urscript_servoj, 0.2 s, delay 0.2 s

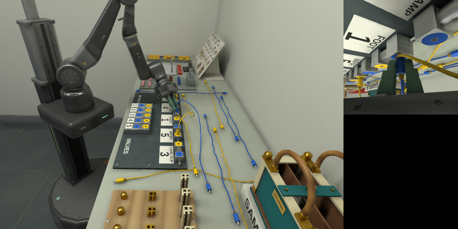R joints -48 46 116 -98 41 154, 473 263 58, 70 -19 -69, 25 97 -2, 12. Torso joints 489. Camera 946 -493 570, -46 71 -53, 82 57 4
servoj([-0.8450, 0.7955, 2.0316, -1.7133, 0.7094, 2.6830])
rq_move(226)
set_torso([0.489])

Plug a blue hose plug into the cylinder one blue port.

servoj([-0.8568, 0.7149, 2.0309, -1.6050, 0.6959, 2.5601])
rq_move(254)
set_torso([0.490])
